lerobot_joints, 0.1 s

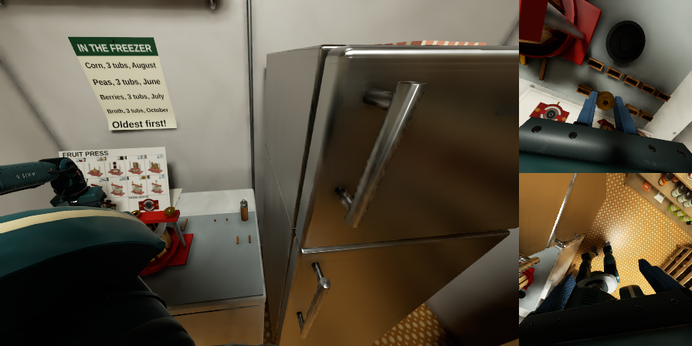R joints 150 45 -99 108 -38 108 -106, 282 -176 516, 0 0 -100, -9 -100 0, 110. L joints 74 112 -102 68 -73 67 4, 125 747 118, 0 0 -100, -79 61 0, 29. Torso joints 487. Base. Head 34 34. Camera 103 50 585, 69 47 -55, 56 -83 0
{"right_j1.pos": 150.2, "right_j2.pos": 44.7, "right_j3.pos": -98.6, "right_j4.pos": 107.7, "right_j5.pos": -37.7, "right_j6.pos": 108.3, "right_j7.pos": -106.0, "right_grip.pos": 100, "left_j1.pos": 73.8, "left_j2.pos": 112.1, "left_j3.pos": -102.3, "left_j4.pos": 67.6, "left_j5.pos": -72.9, "left_j6.pos": 67.2, "left_j7.pos": 3.5, "left_grip.pos": 26, "t1.pos": 487.3, "forward.pos": 0.0, "left.pos": 0.0, "turn_left.pos": 0.0, "pan.pos": 34.1, "tilt.pos": 33.6}

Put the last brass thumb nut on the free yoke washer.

{"right_j1.pos": 150.1, "right_j2.pos": 44.8, "right_j3.pos": -98.7, "right_j4.pos": 107.9, "right_j5.pos": -37.8, "right_j6.pos": 108.1, "right_j7.pos": -106.0, "right_grip.pos": 100, "left_j1.pos": 72.0, "left_j2.pos": 119.1, "left_j3.pos": -92.4, "left_j4.pos": 78.9, "left_j5.pos": -77.1, "left_j6.pos": 74.3, "left_j7.pos": 30.4, "left_grip.pos": 0, "t1.pos": 488.2, "forward.pos": 0.1, "left.pos": -0.1, "turn_left.pos": 0.0, "pan.pos": 34.0, "tilt.pos": 33.6}
